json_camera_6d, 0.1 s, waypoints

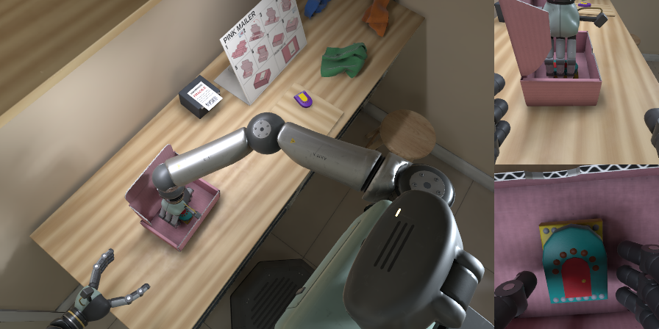R -226 152 1172, -6 40 91, -54 76 -37, 69, tips 0 -44 144, 23 43 146, 0 43 147, -23 42 146. L -340 304 970, 55 -53 64, 79 58 -20, 120, tips 0 70 145, 23 -68 147, 0 -68 147, -23 -68 147. Base. Camera 1999, 5 -40 -91
{"right": {"position": [-0.226, 0.152, 1.172], "rotation": [0.839, 0.515, -0.176, -0.541, 0.756, -0.368], "gripper": 0.069, "thumb": [0.000, -0.044, 0.144], "index": [0.023, 0.043, 0.146], "middle": [0.000, 0.043, 0.147], "ring": [-0.023, 0.042, 0.146]}, "left": {"position": [-0.340, 0.304, 0.970], "rotation": [0.263, -0.615, -0.743, 0.790, 0.580, -0.201], "gripper": 0.120, "thumb": [0.000, 0.070, 0.145], "index": [0.023, -0.068, 0.147], "middle": [0.000, -0.068, 0.147], "ring": [-0.023, -0.068, 0.147]}, "base": [0.000, 0.000, 0.000]}

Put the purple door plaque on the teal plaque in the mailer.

{"right": {"position": [-0.226, 0.151, 1.169], "rotation": [0.836, 0.518, -0.180, -0.545, 0.754, -0.365], "gripper": 0.071, "thumb": [0.000, -0.045, 0.144], "index": [0.023, 0.043, 0.147], "middle": [0.000, 0.043, 0.147], "ring": [-0.023, 0.043, 0.146]}, "left": {"position": [-0.340, 0.304, 0.970], "rotation": [0.270, -0.612, -0.743, 0.787, 0.585, -0.196], "gripper": 0.120, "thumb": [0.000, 0.070, 0.145], "index": [0.023, -0.068, 0.147], "middle": [0.000, -0.068, 0.147], "ring": [-0.023, -0.068, 0.147]}, "base": [0.000, 0.000, 0.001]}
